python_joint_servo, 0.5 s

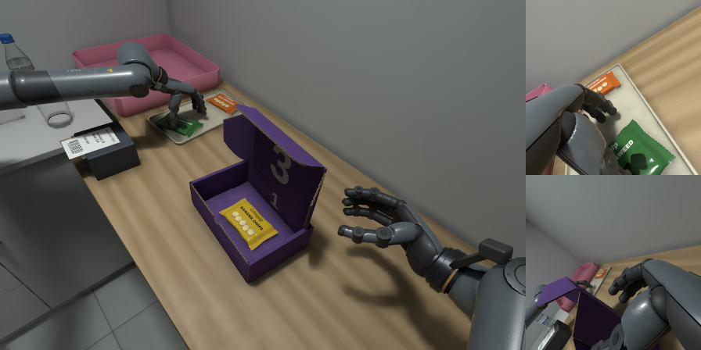R joints 36 61 -19 82 138 -71 21, 589 -204 182, -44 88 -16, 89 43 -14, 67, tips 17 5 124, 27 88 125, 6 89 125, -16 89 121. L joints 34 71 -35 95 59 -54 36, 663 379 36, 3 -9 -100, -100 -6 -3, 88, tips 17 6 124, 28 -99 125, 6 -99 124, -17 -99 121. Torso joints 570. Base. Camera 258 -290 551, 54 46 -70, 70 -71 8
right.servo_j([0.628, 1.072, -0.323, 1.439, 2.417, -1.234, 0.360])
right.gripper.move(0.067)
right.move_thumb(0.017, 0.005, 0.124)
right.move_index(0.027, 0.088, 0.125)
right.move_middle(0.006, 0.089, 0.125)
right.move_ring(-0.016, 0.089, 0.121)
left.servo_j([0.588, 1.234, -0.611, 1.667, 1.033, -0.937, 0.635])
left.gripper.move(0.088)
left.move_thumb(0.017, 0.006, 0.124)
left.move_index(0.028, -0.099, 0.125)
left.move_middle(0.006, -0.099, 0.124)
left.move_ring(-0.017, -0.099, 0.121)
torso.move(0.570)
base.move(0.000, 0.000, 0.000)

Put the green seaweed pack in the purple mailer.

right.servo_j([0.630, 1.070, -0.324, 1.435, 2.416, -1.236, 0.359])
left.servo_j([0.554, 1.311, -0.559, 1.760, 1.071, -0.967, 0.663])
left.move_thumb(0.017, 0.005, 0.124)
left.move_index(0.028, -0.098, 0.125)
left.move_middle(0.006, -0.098, 0.124)
left.move_ring(-0.017, -0.098, 0.121)
